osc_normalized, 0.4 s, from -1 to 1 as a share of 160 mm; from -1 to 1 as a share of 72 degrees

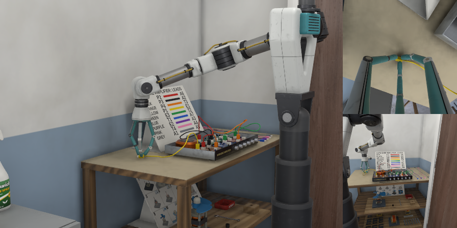R 683 -31 860, 0 1 -100, -100 2 0, 13, tips 0 -15 198, 10 5 198, -11 6 198. Base. Camera -606 1649 1345, 55 -82 -15, -83 -56 0

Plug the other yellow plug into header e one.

[0.008, 0.010, -0.003, 0.001, 0.047, 0.030, 1.00, 0.000, 0.014, -0.002, -0.009, -0.003, -0.005, 0.009, 0.001, -0.005, 0.000, 0.000, 0.000]
